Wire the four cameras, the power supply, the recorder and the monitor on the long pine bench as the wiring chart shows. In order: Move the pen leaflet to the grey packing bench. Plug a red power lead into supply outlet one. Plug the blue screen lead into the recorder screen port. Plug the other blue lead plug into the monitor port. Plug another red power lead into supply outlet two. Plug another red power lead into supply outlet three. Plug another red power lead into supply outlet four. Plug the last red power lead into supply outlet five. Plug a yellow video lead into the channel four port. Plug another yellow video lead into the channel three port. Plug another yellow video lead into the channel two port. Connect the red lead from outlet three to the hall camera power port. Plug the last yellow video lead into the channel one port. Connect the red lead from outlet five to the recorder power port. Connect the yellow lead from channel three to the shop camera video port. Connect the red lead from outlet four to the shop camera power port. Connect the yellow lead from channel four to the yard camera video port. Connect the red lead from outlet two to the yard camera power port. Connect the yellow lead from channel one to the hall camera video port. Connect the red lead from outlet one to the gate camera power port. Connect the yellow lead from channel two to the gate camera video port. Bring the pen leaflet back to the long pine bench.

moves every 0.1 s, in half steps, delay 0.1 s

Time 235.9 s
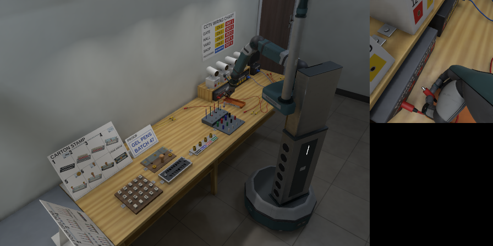C536 R560803747436576484557560556000t518535606i519555608m507544563e607671701

hold
hold
hold
hold
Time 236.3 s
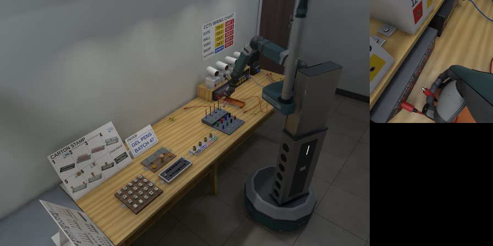C536 R560803747436576484557560556000t517535606i519555608m506545562e607671701

R494510501501486496500
R491518507503474494500
R487524510503466490500
R485532508500462488500t502515492i502487491
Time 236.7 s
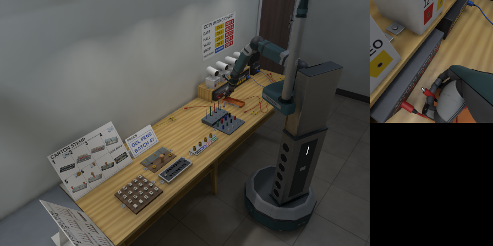C536 R560803749441578478552557564000t517535606i519554607m506545562e607673701

R484534504501468490500
R483534496499480494500
R485534490497490496500
hold
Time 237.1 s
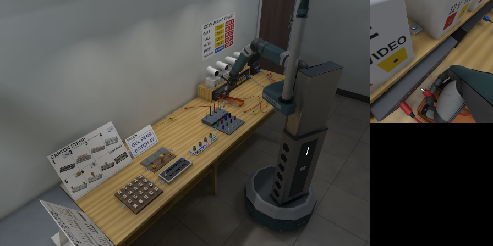C536 R560804751450581470541553574001t517533606i520553607m506545562e607676702

hold
R476548487
R468560486
R470560484
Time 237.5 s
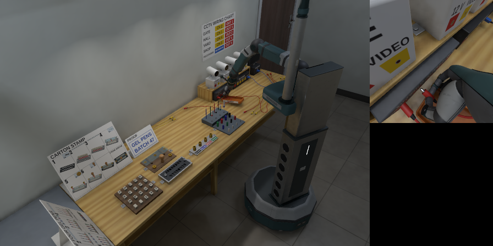C536 R558804753450581470540552576001t518532607i520552607m507545562e607677703

R495508509498500500500
hold
hold
hold
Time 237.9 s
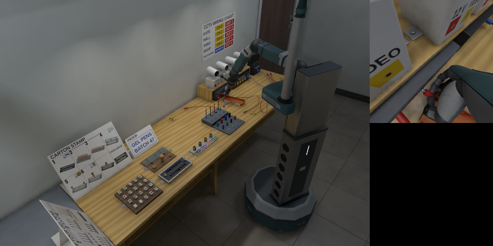C536 R560806756450581470540552575000t515535605i520555608m506545562e608678704

R489498491500500500500t505514494
R494502497t505511495i502488492
Rt505513494i502487491
Ri503486490
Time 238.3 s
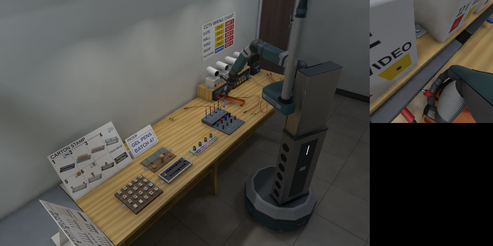C536 R558805754450581470540552575000t515535605i519555608m507545562e607678703

hold
hold
hold
R504492497
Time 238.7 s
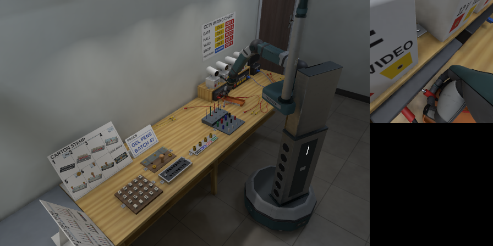C536 R558805754450581470540552575000t515535605i519555608m507545562e607678703

R511480494
R528470486500502500500
R548468480500508500500
R560478480498518502500
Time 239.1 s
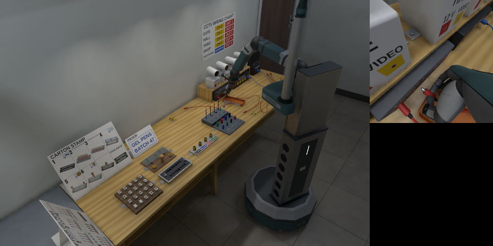C536 R564800751449581472542552574000t517535605i519555608m507545562e610670702

R564490483497528504500
R563500490495536505500
R560506494493542507500
R554518497495542507500
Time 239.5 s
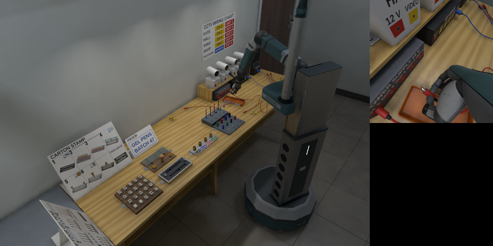C536 R575799749441579482555556562000t517535605i519555608m507545562e614664703

R544528496495536507500
R523530493497520504500i503485489
R503526490
R494516487500498500500
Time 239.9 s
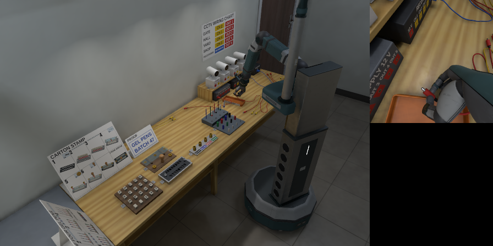C536 R582805748435576493564560548000t517535605i519555608m507545562e616667706

R492504485500496500500
R489500481500494500500
R487500480500494500500
R483500476500494500500
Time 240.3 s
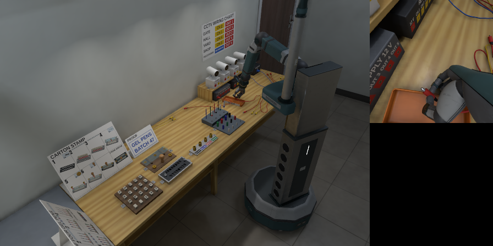C536 R580805744435576490563560550000t517535605i520555608m507545562e614667704

R482500472500494500500
R482500472500494500500
R482500474500494500500t502513495
R482500474500494500500
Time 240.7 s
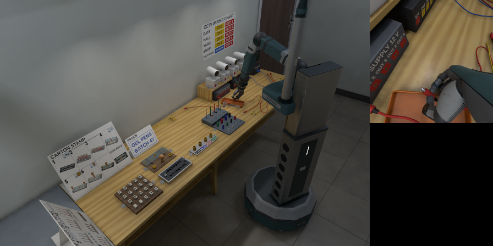C536 R576805738436576488560560553000t517535606i520555608m507545562e611666702

R485500476500494500500
R487500480500494500500
R488502483
R492502489500498500500
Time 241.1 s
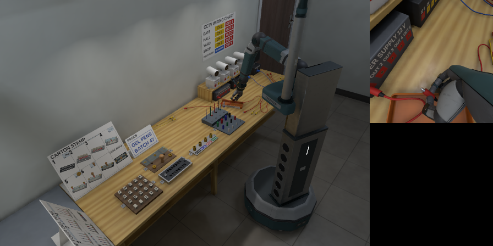C536 R574805734436576485558560555000t517535606i520555608m507545562e609666700

R497500494
R501496504
R505490509500502500500t501511496i502487490
R508478511500504500500
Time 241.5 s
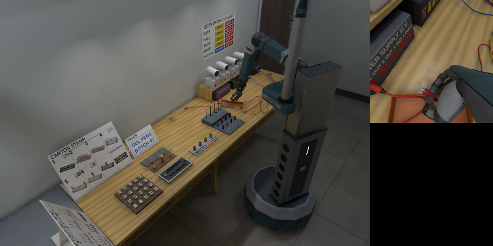C536 R573805734436576485558560556000t517535606i520555608m507545562e609665700

R505470509
R503478506
hold
hold
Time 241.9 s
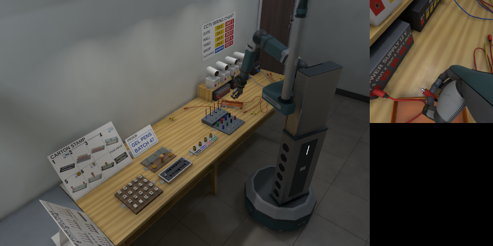C536 R574800735436576486559560555001t517534606i519555608m507545562e610661699

hold
R485506512
R467516527500498500500
R447526541500496500500
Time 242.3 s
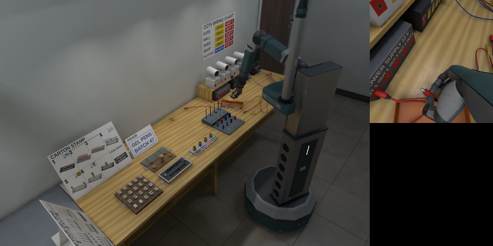C536 R572801737436576486559560555001t517534606i519555608m507545562e610662700

R438530551500496500500t502512495i503486489
R451522541t502513494i503485488
R469514526t502514494
R486506514
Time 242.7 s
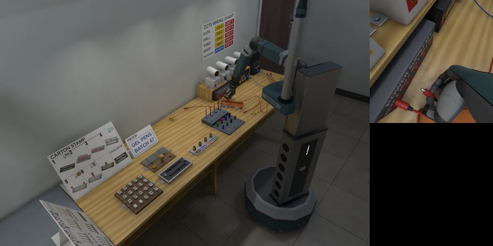C536 R560807747437576484557560556001t517535606i519555608m507545562e606674701

hold
hold
hold
R491502507500498500500
R482504515
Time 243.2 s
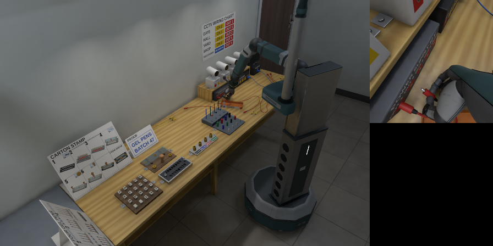C536 R559807747437576484557560556001t517535606i519555608m507545562e606676701

R482504515
R487502512
R489498510
R491498507
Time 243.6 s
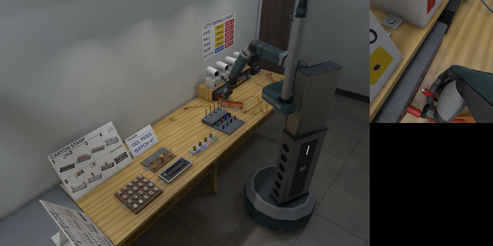C536 R556808750437576483557560556001t517535606i519555608m507545562e605678701

R495500505
hold
hold
R500496502t503511496i503486489
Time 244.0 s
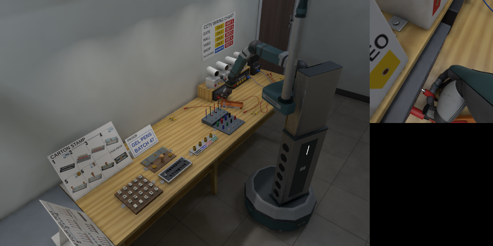C536 R555808751437576483557560556001t516535606i519555608m507545562e605679701

R503494504t502509497i502488491
R503492504t502507498i502489492
R503490504t501506498i502490492
R503490504i501491493
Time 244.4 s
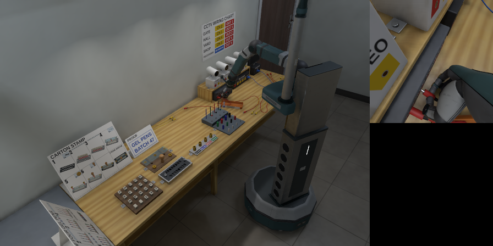C536 R555807751437576483557560556001t516534607i520555608m507545562e605678701

R503490506t501506498i500492494
Rt501505498
Ri502493495
hold
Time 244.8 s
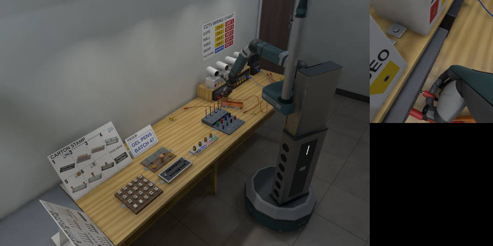C536 R556806752437576483557560556002t516533607i519555607m507545562e605677701

hold
R497500504t502510495i502489492m500499501
R493500507t503516492i503485488
R491500507t503517491i503484488m500500501
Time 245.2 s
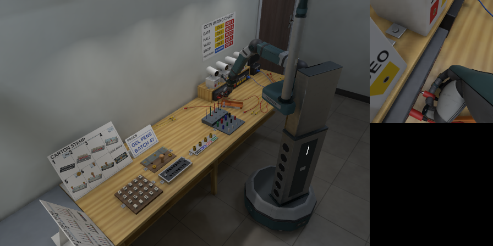C536 R556806752437576483557560556002t516533607i519555607m507545562e605677701

R491498507t503516492
R489498510i504483488
Rt504515493i504484488
R491496507m500500499
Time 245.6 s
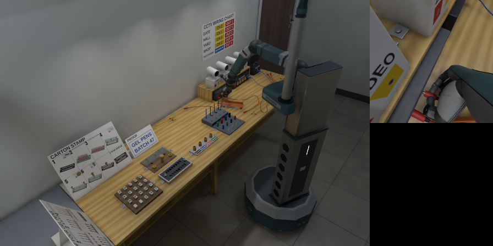C536 R555806753437576483557560556000t515535606i519555607m507545563e605678701

R491496507
R489494510
hold
hold
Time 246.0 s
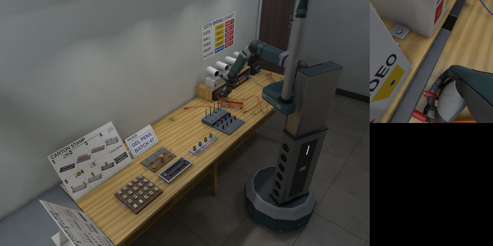C536 R555806753437576483557560556000t515535606i519556607m507545562e605679701

R489494510
hold
hold
hold
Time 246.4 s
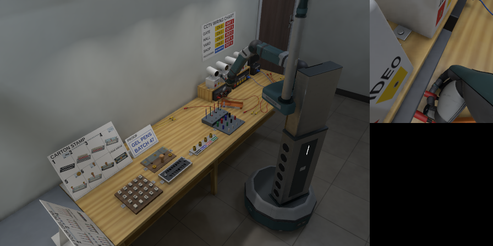C536 R554806753437576483557560556000t515535606i519556607m507545562e605679701

hold
R496496503
R498498500
R500498500
R502498498
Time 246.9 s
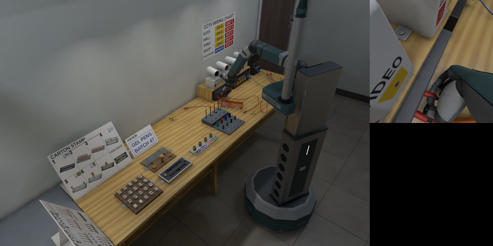C536 R554806753437576484557560556000t516535606i519556608m507545562e605678701

hold
hold
R502498500
hold
